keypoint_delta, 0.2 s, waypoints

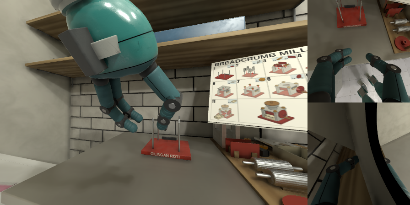R 549 -163 298, -83 -29 48, -25 -57 -78, 0, tips 0 -6 144, 12 6 145, -12 9 147. L -12 27 172, 27 77 58, 91 0 -41, 33, tips 0 26 145, 12 -25 146, -12 -25 146. Base. Head -20 -1. Camera 212, 0 -2 100, 100 0 0

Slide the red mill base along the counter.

R499501500502500503500495496t500525484i500479489m500471481 L499500500505500497497501500t500501501i500499501m500499501 B500500500
